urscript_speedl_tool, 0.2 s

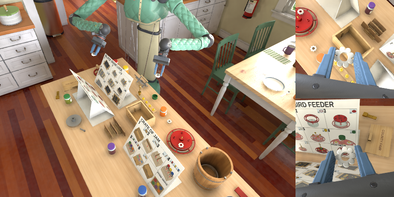R -396 932 1364, -42 69 -58, -81 0 59, 38. L 116 888 1076, -21 75 -63, -95 -1 30, 35. Base. Camera 2053, 4 73 68, 100 -5 0

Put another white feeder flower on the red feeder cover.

speedl(in_tool([0.000, 0.010, -0.002, 0.00, 0.00, 0.00]), a=5) # right
rq_move(190) # right
speedl(in_tool([0.001, 0.010, -0.008, 0.01, 0.00, 0.01]), a=5) # left
rq_move(253) # left
set_base([0.012, 0.021, 0.00])
